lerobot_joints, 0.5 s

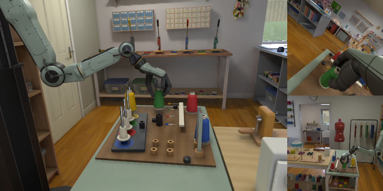R joints -26 11 101 -8 -70 11, 615 251 971, 9 2 -100, 96 25 9, 37, tips 19 25 149, 32 82 151, 8 81 149, -13 50 69. Torso joints 775. Camera 846 -699 1282, -30 90 -31, 95 30 -4
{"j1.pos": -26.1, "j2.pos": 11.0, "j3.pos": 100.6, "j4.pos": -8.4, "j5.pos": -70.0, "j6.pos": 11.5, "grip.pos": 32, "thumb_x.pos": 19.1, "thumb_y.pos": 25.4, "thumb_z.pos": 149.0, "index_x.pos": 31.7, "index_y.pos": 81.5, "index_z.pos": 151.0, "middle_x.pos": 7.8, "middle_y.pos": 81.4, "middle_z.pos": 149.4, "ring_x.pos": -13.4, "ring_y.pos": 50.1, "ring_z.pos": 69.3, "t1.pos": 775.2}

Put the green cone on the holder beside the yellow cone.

{"j1.pos": -19.3, "j2.pos": 9.0, "j3.pos": 119.5, "j4.pos": -3.4, "j5.pos": -86.3, "j6.pos": 3.7, "grip.pos": 19, "thumb_x.pos": 21.1, "thumb_y.pos": 39.4, "thumb_z.pos": 146.1, "index_x.pos": 29.7, "index_y.pos": 72.5, "index_z.pos": 149.0, "middle_x.pos": 7.6, "middle_y.pos": 77.9, "middle_z.pos": 148.0, "ring_x.pos": -13.4, "ring_y.pos": 50.6, "ring_z.pos": 68.2, "t1.pos": 775.3}
